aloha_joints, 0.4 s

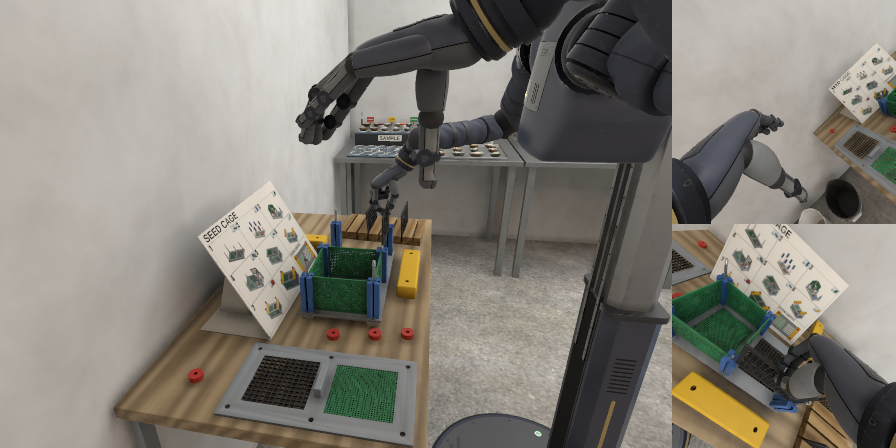R joints -1 51 -26 120 27 -60 39, 422 -252 202, -7 7 -100, 99 11 -6, 0, tips 17 42 123, 21 56 124, 4 55 122, -10 40 66, -22 39 60. L joints -60 60 89 122 104 -66 -14, 360 470 551, 29 -9 -95, -91 27 -30, 96, tips 15 12 123, 21 -106 124, 4 -106 125, -13 -107 122, -28 -104 102. Torso joints 909. Base. Camera 305 863 647, 22 -89 -40, -97 -22 -3
[-1.045, 1.041, 1.552, 2.130, 1.810, -1.152, -0.245, 1.00, 0.015, 0.012, 0.123, 0.021, -0.106, 0.124, 0.004, -0.106, 0.125, -0.013, -0.107, 0.122, -0.028, -0.104, 0.102, -0.017, 0.895, -0.460, 2.097, 0.474, -1.052, 0.672, 0.00, 0.017, 0.042, 0.123, 0.021, 0.056, 0.124, 0.004, 0.055, 0.122, -0.010, 0.040, 0.066, -0.022, 0.039, 0.060, 0.909, 0.000, 0.000, 0.000]

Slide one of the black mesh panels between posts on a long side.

[-1.045, 1.041, 1.552, 2.130, 1.810, -1.152, -0.245, 1.00, 0.015, 0.012, 0.123, 0.021, -0.106, 0.124, 0.004, -0.106, 0.125, -0.013, -0.107, 0.122, -0.028, -0.104, 0.102, -0.023, 0.883, -0.470, 2.068, 0.461, -1.023, 0.661, 0.00, 0.018, 0.058, 0.117, 0.021, 0.048, 0.120, 0.004, 0.048, 0.119, -0.010, 0.040, 0.067, -0.021, 0.039, 0.060, 0.909, 0.000, 0.000, 0.000]
